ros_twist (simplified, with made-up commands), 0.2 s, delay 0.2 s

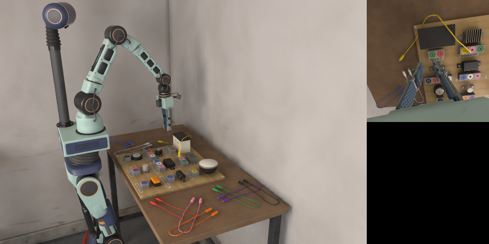R 467 49 159, 5 0 -100, 14 -99 1, 29. Base. Camera -202 -1692 873, 38 86 -35, 91 -41 -1

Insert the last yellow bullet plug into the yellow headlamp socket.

twist: {linear: {x: 0.010, y: 0.108, z: 0.002}, angular: {x: 0.04, y: 0.40, z: -0.61}}
gripper: {position: 0.029}
cmd_vel: {linear: {x: 0.000, y: 0.000}, angular: {z: 0.00}}
